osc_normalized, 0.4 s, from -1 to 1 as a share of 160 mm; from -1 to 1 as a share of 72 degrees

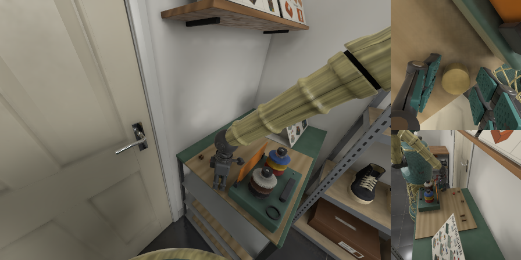R 489 150 42, 1 1 -100, -95 -31 -1, 51. Camera 125 48 561, 70 45 -56, 54 -84 0

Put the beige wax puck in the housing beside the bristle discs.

[-0.001, 0.002, -0.003, 0.000, 0.000, 0.000, 0.99]
